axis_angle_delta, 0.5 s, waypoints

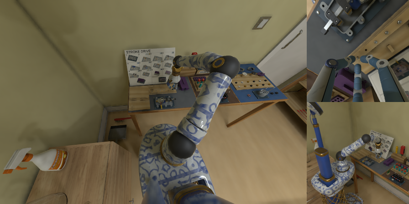R 530 -169 57, -1 1 -100, 99 12 -1, 15, tips 0 -16 146, 13 8 146, -13 8 146. Base. Head -14 57. Camera 8 133 728, 52 -13 -84, -25 -97 0

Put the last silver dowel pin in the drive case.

position: 0.3 -0.6 -0.8; rotation: -0.35 -0.28 -0.89 1.7; gripper: 1.5; thumb: 0.0 0.0 0.0; index: 0.0 0.0 0.0; middle: 0.0 0.0 0.0
base: 0.0 0.0 0.0
head: -0.1 0.0
